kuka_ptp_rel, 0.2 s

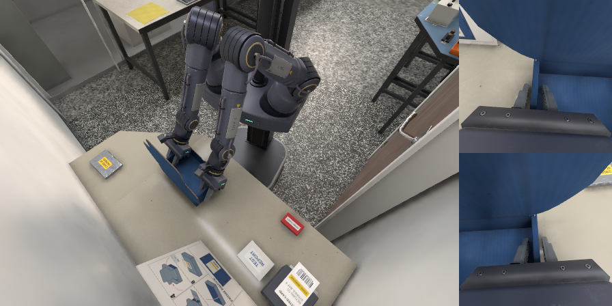R joints -45 63 -39 116 41 -12 -4, 503 -141 29, 53 -20 -82, -25 -96 7, 26. L joints -38 63 -32 106 -11 -11 17, 555 63 28, 56 -9 -83, -26 -96 -6, 26. Torso joints 516. Base. Camera 767 327 839, -45 -29 -85, -51 86 -3

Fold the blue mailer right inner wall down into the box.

R: PTP_REL {A1 -4.84, A2 -4.43, A3 -3.50, A4 3.03, A5 1.05, A6 2.74, A7 -0.90}
L: PTP_REL {A1 -0.84, A2 -6.28, A3 0.44, A4 3.14, A5 -0.91, A6 2.32, A7 -0.69}
